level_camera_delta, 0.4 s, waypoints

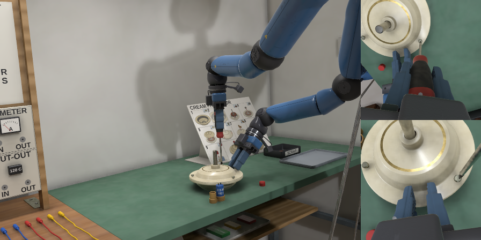R 180 374 1397, -60 74 -31, -46 0 89, 20. L 134 224 1440, 0 100 0, -4 0 100, 30. Base. Camera 438, -1 14 99, 100 6 0

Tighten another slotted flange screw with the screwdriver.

R500503500500500500499 L490486491501488499471 B500500500
